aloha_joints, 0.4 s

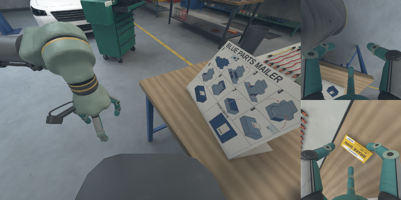R joints 113 69 -119 70 -129 87 39, 517 -681 96, 21 -39 -90, -43 78 -45, 88, tips 0 -52 147, 45 26 147, -45 26 147. L joints 109 41 -88 135 -105 109 140, 330 151 150, 0 0 -100, 17 98 0, 90, tips 0 53 146, 46 -26 147, -46 -26 147. Torso joints 254. Base. Head 0 46. Camera 106 -2 491, 69 0 -72, 0 -100 0
[1.906, 0.709, -1.536, 2.358, -1.829, 1.909, 2.435, 0.63, 0.000, 0.053, 0.146, 0.046, -0.026, 0.147, -0.046, -0.026, 0.147, 1.969, 1.209, -2.074, 1.221, -2.260, 1.521, 0.675, 0.62, 0.000, -0.052, 0.147, 0.045, 0.026, 0.147, -0.045, 0.026, 0.147, 0.254, 0.000, 0.000, 0.000, 0.001, 0.803]

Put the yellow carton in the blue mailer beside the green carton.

[1.906, 0.710, -1.535, 2.359, -1.829, 1.909, 2.436, 0.63, 0.000, 0.053, 0.147, 0.046, -0.026, 0.146, -0.046, -0.026, 0.147, 1.850, 1.174, -2.039, 1.103, -2.188, 1.391, 0.678, 0.62, 0.000, -0.053, 0.147, 0.045, 0.026, 0.147, -0.046, 0.026, 0.147, 0.254, 0.000, 0.000, 0.000, 0.001, 0.803]
